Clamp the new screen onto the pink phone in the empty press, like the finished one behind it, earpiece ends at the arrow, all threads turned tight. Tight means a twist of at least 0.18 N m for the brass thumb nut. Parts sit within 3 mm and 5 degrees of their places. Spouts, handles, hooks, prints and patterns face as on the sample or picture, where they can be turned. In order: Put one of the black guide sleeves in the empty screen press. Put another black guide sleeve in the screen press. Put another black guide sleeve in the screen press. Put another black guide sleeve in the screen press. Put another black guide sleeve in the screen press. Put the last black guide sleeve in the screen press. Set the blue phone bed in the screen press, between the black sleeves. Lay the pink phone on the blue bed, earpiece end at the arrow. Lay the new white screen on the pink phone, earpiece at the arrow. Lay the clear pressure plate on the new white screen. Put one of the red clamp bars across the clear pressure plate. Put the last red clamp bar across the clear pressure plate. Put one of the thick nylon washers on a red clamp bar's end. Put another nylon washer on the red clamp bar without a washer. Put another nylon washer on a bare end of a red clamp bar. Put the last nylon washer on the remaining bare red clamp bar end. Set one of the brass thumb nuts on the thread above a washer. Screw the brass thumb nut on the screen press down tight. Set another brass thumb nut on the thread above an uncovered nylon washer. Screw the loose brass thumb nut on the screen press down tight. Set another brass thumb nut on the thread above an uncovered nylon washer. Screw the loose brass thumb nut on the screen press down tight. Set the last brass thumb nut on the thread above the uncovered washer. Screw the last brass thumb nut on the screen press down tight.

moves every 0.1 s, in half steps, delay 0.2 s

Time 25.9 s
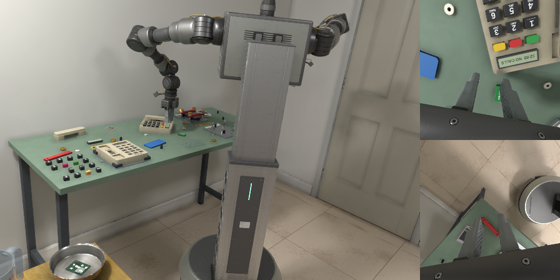C520 R640600782500600500517500402023e673505736 L455656719500600500537500593033e415544691

L385500424500458500500
L385502424500458500500
L383504423500458500500
L385510426500458500500
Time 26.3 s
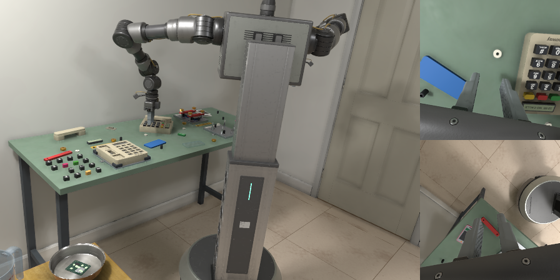C520 R640600782500600500518500402023e673505736 L432656704500600500509500600033e406538670

L393528430500460500500
L406546437500466500500
L437544459500478502500
L466530477500486502500
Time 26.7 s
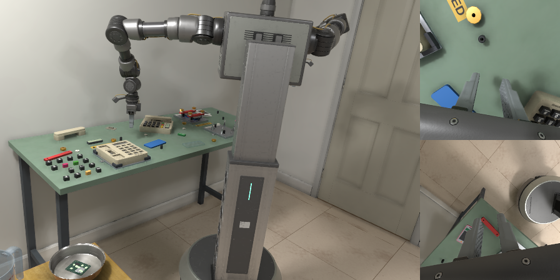C520 R640600782500600500517500402023e673505736 L410660689501600500481500598033e404536660

L489514491
L496504496500498500500
hold
hold
